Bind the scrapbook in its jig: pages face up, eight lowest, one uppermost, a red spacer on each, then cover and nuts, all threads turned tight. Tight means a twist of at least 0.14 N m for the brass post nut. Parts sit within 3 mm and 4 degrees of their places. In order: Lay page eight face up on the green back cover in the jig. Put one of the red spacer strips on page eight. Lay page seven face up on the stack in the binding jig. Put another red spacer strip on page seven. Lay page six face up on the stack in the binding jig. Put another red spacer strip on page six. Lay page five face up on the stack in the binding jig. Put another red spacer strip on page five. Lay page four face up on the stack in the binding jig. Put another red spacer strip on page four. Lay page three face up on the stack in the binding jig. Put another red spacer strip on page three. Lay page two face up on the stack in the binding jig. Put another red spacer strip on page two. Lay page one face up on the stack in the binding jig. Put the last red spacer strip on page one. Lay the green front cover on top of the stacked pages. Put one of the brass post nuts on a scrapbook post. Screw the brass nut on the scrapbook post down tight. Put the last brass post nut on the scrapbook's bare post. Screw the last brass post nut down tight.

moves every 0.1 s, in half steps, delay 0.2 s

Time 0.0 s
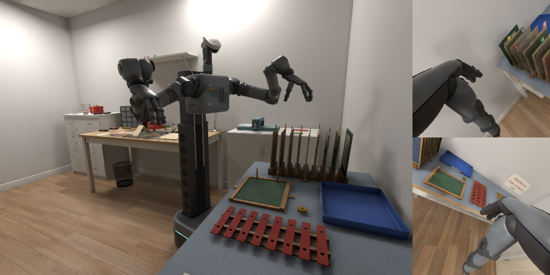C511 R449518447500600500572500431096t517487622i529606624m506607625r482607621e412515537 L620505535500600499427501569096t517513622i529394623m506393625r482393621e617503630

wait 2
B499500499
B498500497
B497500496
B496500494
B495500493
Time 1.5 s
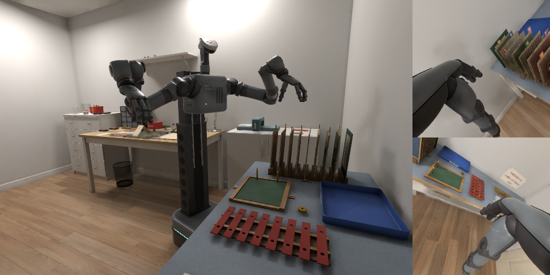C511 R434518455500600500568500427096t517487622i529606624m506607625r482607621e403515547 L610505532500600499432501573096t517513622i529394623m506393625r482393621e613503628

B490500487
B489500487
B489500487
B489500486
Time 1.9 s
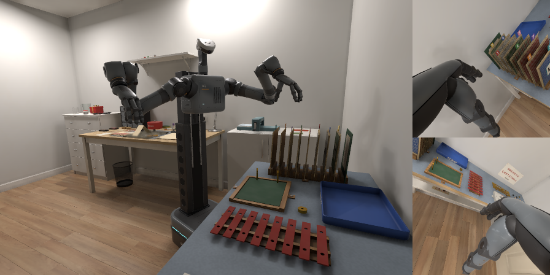C511 R426518460500600500565500424096t517487622i529606624m506607625r482607621e398515552 L605505531500600499434501575096t517513622i529394623m506393625r482393621e611503626

B489500486
B489500486
B490500487
B490500487
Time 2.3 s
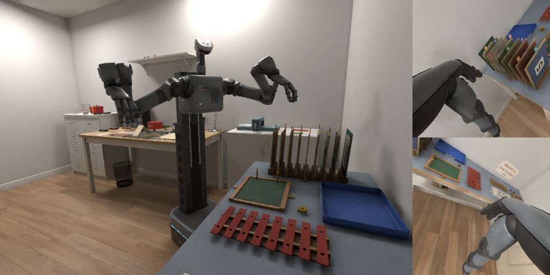C511 R415518467500600500562500422096t517487622i529606624m506607625r482607621e391515561 L596505530500600499438501578096t517513622i529394623m506393625r482393621e607503625

B490500488
B490500488
B491500489
B492500490
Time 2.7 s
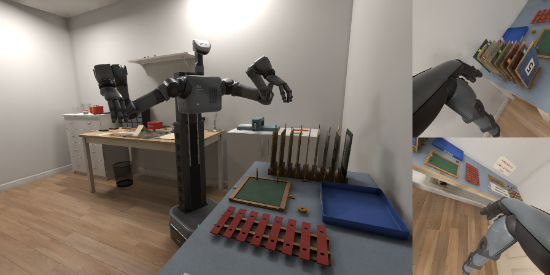C511 R406518473500600500559500419096t517487622i529606624m506607625r482607621e386515568 L590505529500600499441501580096t517513622i529394623m506393625r482393621e604503624

B493500491
B493500491
B494500492
B495500493
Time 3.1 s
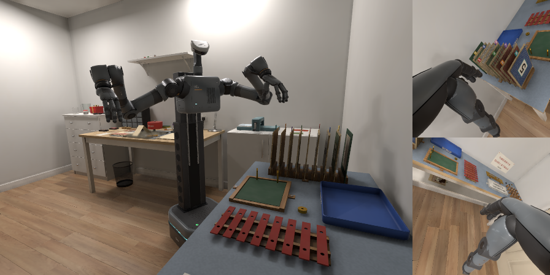C511 R400518478500600500557500418096t517487622i529606624m506607625r482607621e382515573 L585505529500600499443501582096t517513622i529394623m506393625r482393621e601503623

B496500495
B496500496
hold
B499500499
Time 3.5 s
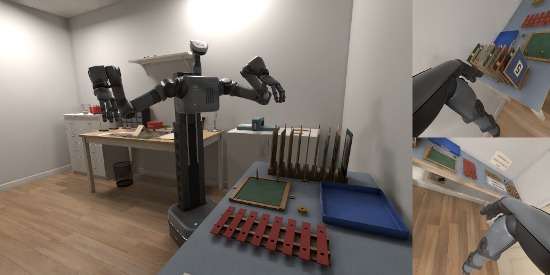C511 R396518481500600500555500417096t517487622i529606624m506607625r482607621e379515577 L582505529500600499444501583096t517513622i529394623m506393625r482393621e600503622

hold
hold
hold
hold
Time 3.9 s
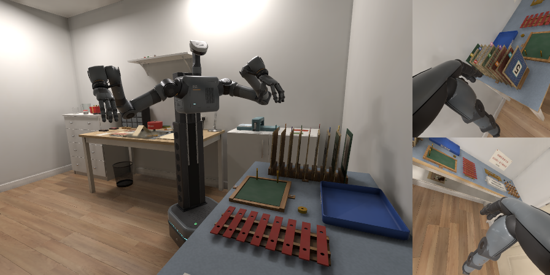C511 R395518482500600500555500416096t517487622i529606624m506607625r482607621e379515577 L582505529500600499445501583096t517513622i529394623m506393625r482393621e600503622

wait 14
B500500498
B501500490
B503500475
R498500501 B504500459
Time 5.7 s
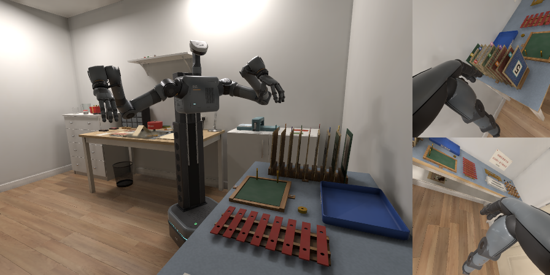C511 R395518482500600500555500416096t517487622i529606623m506607625r482607621e379515578 L581505529500600499445501583096t517513622i529394623m506393625r482393621e600503621

R496502500 L495500496 B505500446
R494502501 B506500436
B507500429
B507499426
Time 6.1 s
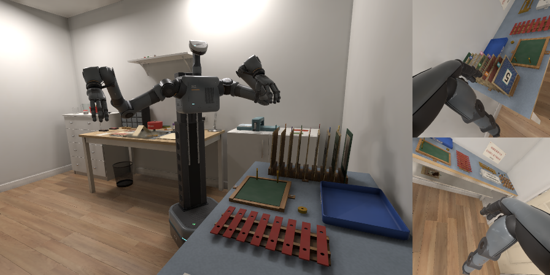C511 R376518492500600500544500410096t517487622i529606623m506607625r482607621e372515591 L567505515500600499456501590096t517513622i529394623m506393625r482393621e596503602

L500500500 B507499427
B507499431
B507500438
B505500449
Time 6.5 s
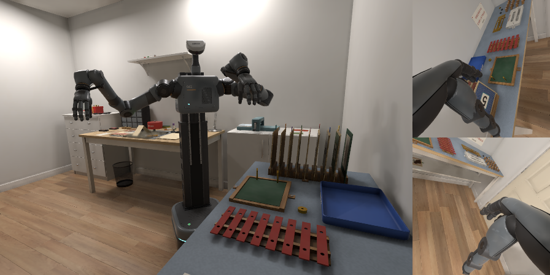C511 R348518516500600500523500403096t517487622i529606623m506607625r482607621e365516613 L539505496500600499476501597096t517513622i529394623m506393625r482393621e587503575

L503500501 B504500462
L504500503 B502500476
R504498498 B502500490
L505500502 B507500491
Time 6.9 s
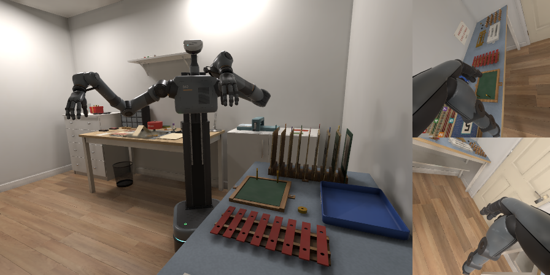C511 R332518534500600500509500400096t517487622i529606623m506607625r482607621e364516626 L519505487500600499490501600096t517513622i529394623m506393625r482393621e579503560

B518500481
B530499463
R498504492 L494504489 B541498448
R495506496 B550497438
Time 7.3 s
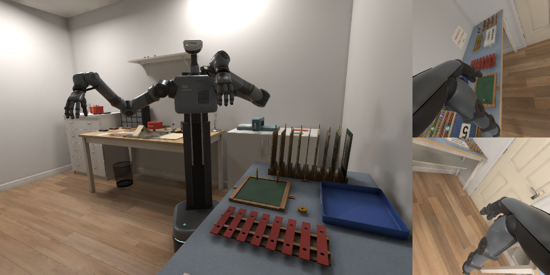C511 R330518536500600499506499400096t517487622i529606623m506607625r482607621e364515625 L516504484500600499493501600096t517513622i529394623m506393625r482393621e577504555

B556496432
B560496428
R498500501 B561496427
R498500501 B560496429
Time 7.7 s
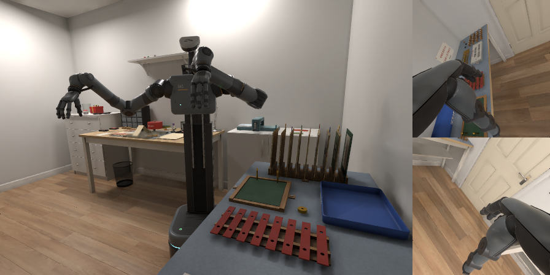C511 R313518545500600500486500401096t517487622i529606623m506607625r482607621e364516626 L483505456499600499514501599096t517513622i529394623m506393625r482393621e556503508

L498500501 B558496431
B552497439
B543498450
R502498504 B533498462
